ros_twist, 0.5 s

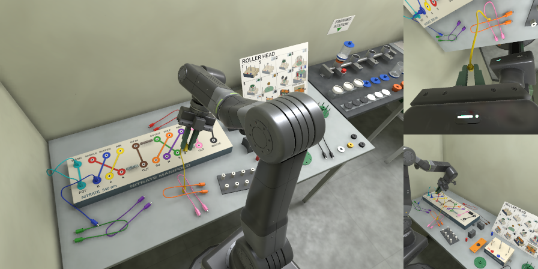R 440 -9 323, -22 53 -82, -51 -78 -37, 14. Base. Camera 58 265 1009, 45 -40 -80, -61 -79 5

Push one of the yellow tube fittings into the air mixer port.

twist: {linear: {x: -0.055, y: 0.013, z: 0.169}, angular: {x: -0.01, y: -0.51, z: 0.46}}
gripper: {position: 0.000}
cmd_vel: {linear: {x: 0.000, y: 0.000}, angular: {z: 0.000}}
